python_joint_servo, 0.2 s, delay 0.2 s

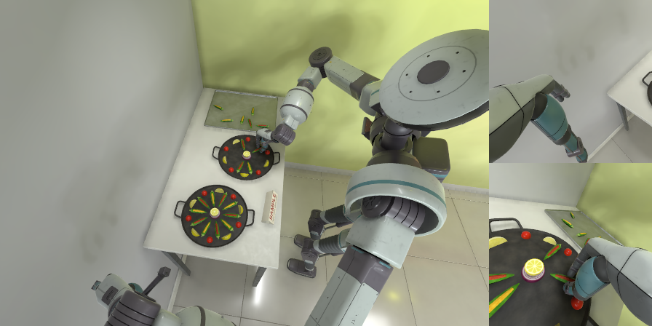R joints 93 51 -111 132 30 -96 137, 529 -197 889, 10 7 -99, 71 -71 2, 3, tips 21 41 153, 24 75 155, 9 54 86. L joints 35 65 11 95 65 -84 0, 638 659 1151, 0 0 -100, -100 0 0, 119, tips 21 13 152, 30 -130 154, 6 -130 154. Torso joints 523. Base. Camera 333 611 1925, 19 -54 -82, -93 -37 3
right.servo_j([1.631, 0.888, -1.937, 2.301, 0.532, -1.670, 2.393])
right.gripper.move(0.003)
right.move_thumb(0.021, 0.041, 0.153)
right.move_index(0.024, 0.075, 0.155)
right.move_middle(0.009, 0.054, 0.086)
left.servo_j([0.615, 1.132, 0.193, 1.662, 1.138, -1.464, 0.001])
left.gripper.move(0.119)
left.move_thumb(0.021, 0.013, 0.152)
left.move_index(0.030, -0.130, 0.154)
left.move_middle(0.006, -0.130, 0.154)
torso.move(0.523)
base.move(0.000, 0.000, 0.000)

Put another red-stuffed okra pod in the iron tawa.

right.servo_j([1.640, 0.885, -1.952, 2.298, 0.528, -1.662, 2.402])
right.gripper.move(0.000)
right.move_thumb(0.022, 0.044, 0.153)
right.move_index(0.024, 0.074, 0.154)
right.move_middle(0.008, 0.054, 0.087)
left.servo_j([0.618, 1.133, 0.193, 1.663, 1.140, -1.465, 0.002])
torso.move(0.522)
